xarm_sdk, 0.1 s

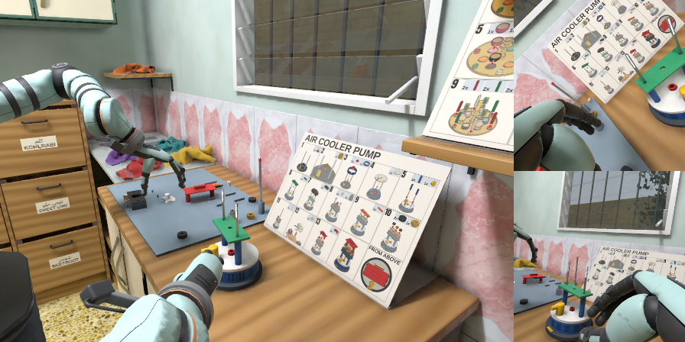R 379 -345 163, 13 74 -66, 90 19 39, 12, tips 13 27 104, 18 52 106, 4 52 105. L 472 -4 179, 1 -8 -100, -100 9 -2, 78, tips 13 6 104, 18 -84 105, 3 -85 105. Base. Camera 217 -728 464, 56 77 -32, 81 -59 -1
right.set_servo_cartesian([378.7, -345.1, 163.4, 149.1, -40.1, 123.1])
right.set_gripper_position(127)
right.move_thumb(12.6, 27.0, 104.5)
right.move_index(17.6, 51.7, 105.6)
right.move_middle(3.6, 51.6, 105.3)
left.set_servo_cartesian([472.5, -3.6, 179.2, -178.9, -4.7, -95.4])
left.set_gripper_position(821)
left.move_thumb(12.5, 5.9, 104.4)
left.move_index(18.1, -84.2, 105.1)
left.move_middle(3.2, -84.9, 105.5)
base.move(0.0, 0.0, 0.0)

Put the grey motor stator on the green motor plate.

right.set_servo_cartesian([378.9, -344.7, 163.4, 149.2, -40.0, 123.1])
right.set_gripper_position(126)
right.move_thumb(12.2, 26.8, 104.1)
right.move_index(17.6, 51.1, 105.4)
right.move_middle(3.6, 51.8, 105.3)
left.set_servo_cartesian([476.4, 47.8, 165.8, -179.3, -3.8, -95.8])
left.set_gripper_position(817)
left.move_thumb(12.6, 5.9, 104.4)
left.move_index(18.0, -83.4, 105.1)
left.move_middle(3.3, -85.1, 105.5)
base.move(-0.1, 0.0, 0.0)
